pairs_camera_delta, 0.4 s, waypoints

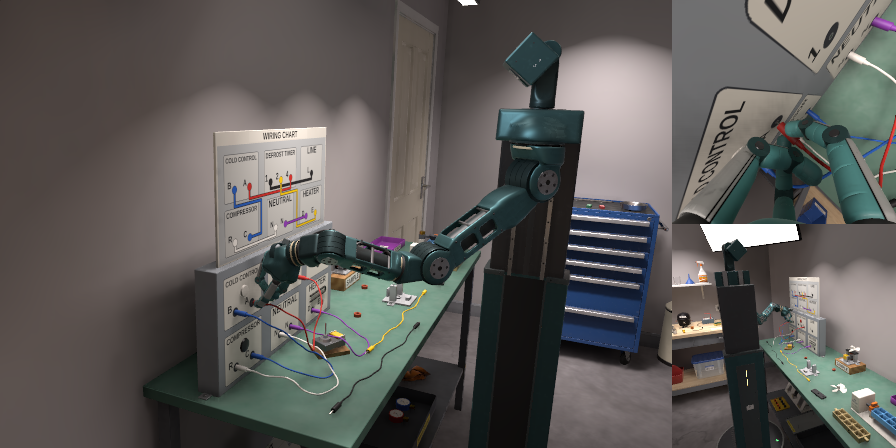R -187 183 1272, -53 75 39, 75 63 -21, 19, tips 0 29 106, 9 5 149, -12 7 151. Base. Camera 1504, 3 -98 -21

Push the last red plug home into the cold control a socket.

position x=+0 y=-1 z=+0 rotation rx=+0.0 ry=-0.1 rz=+0.3 grip=+2 thumb thumb_x=+0 thumb_y=+0 thumb_z=+0 index index_x=+11 index_y=+6 index_z=-2 middle middle_x=-12 middle_y=+7 middle_z=-1
